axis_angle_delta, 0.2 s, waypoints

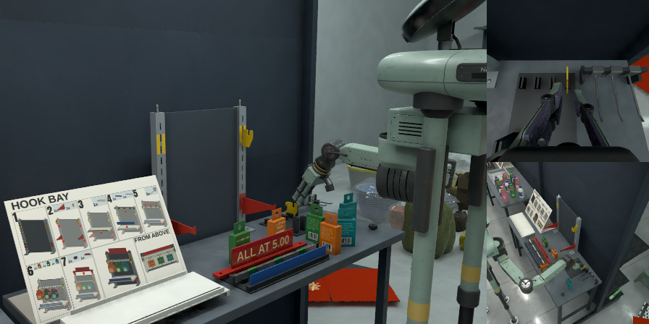R 804 -315 89, 57 0 -82, -1 -100 0, 20. Base. Camera -328 1067 575, 71 -68 -19, -69 -72 0

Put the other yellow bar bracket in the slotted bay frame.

position: 1.1 0.1 -1.5
base: 0.0 0.0 0.0
